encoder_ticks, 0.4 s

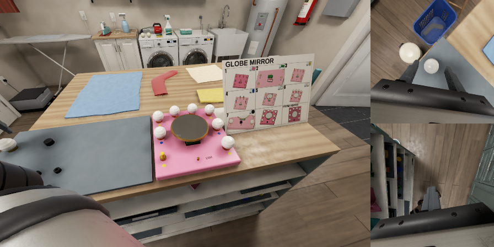R joints 118 109 -115 138 -103 93 -121, 271 -401 1012, 15 -9 -98, -50 -87 0, 0. L joints 105 125 -98 73 74 -73 19, 88 781 992, 12 31 -94, 94 -34 0, 65. Torso joints 472. Base. Head 28 43. Camera 113 39 1351, 65 34 -68, 47 -88 0
3392,3291,740,3616,871,3101,674,0,3240,3472,936,2878,2895,1216,2265,65,472,0,0,2048,2367,2536

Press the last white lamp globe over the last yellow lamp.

3392,3290,740,3616,871,3101,675,0,3248,3472,911,2876,2893,1235,2268,65,472,0,0,2048,2367,2536
